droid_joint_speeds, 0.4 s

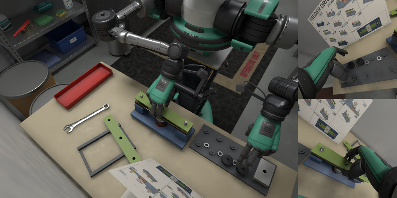R joints 93 15 -85 110 -130 97 -88, 444 77 956, -1 1 -100, 100 0 -1, 35, tips 15 21 124, 24 71 126, 6 71 125, -10 41 58, -21 41 52. L joints 111 105 -101 135 63 -66 45, 408 377 952, 0 0 -100, -98 -18 0, 96, tips 16 10 124, 24 -103 125, 7 -104 126, -10 -40 66, -21 -39 60. Torso joints 229. Base. Camera 772 282 1542, -46 -38 -80, -60 80 -3

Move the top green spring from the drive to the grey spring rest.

[0.04, -0.01, 0.04, 0.00, 0.05, 0.03, -0.02, 0.79, 0.000, 0.000, 0.000, 0.000, 0.000, 0.000, 0.000, 0.000, 0.000, 0.000, 0.002, -0.004, 0.000, 0.000, 0.000, 0.00, 0.00, 0.00, 0.00, 0.00, 0.00, 0.00, 0.00, 0.000, 0.000, 0.000, 0.000, 0.000, 0.000, 0.000, 0.000, 0.000, 0.000, 0.000, 0.000, 0.000, 0.000, 0.000, 0.000, 0.000, 0.000, 0.000]
